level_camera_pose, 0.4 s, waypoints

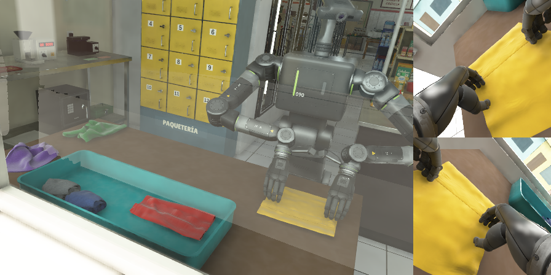R 326 647 1066, -1 100 -3, -32 -3 -95, 39, tips 15 20 124, 21 74 125, 4 74 125, -12 74 122, -28 77 109. L 497 647 986, -2 100 -2, 52 3 85, 39, tips 14 -20 124, 21 -74 125, 4 -74 125, -13 -75 122, -27 -77 109. Base. Camera 1463, 3 38 92, 100 -9 0
R581662517499600497468497405039t500500500i500500500m500500500r500500500l500500500 L624662497498600498552503585039t500500500i500500500m500500500r500500500l500500500 B500500500

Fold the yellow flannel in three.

L624662496498600498552503585040t501502501
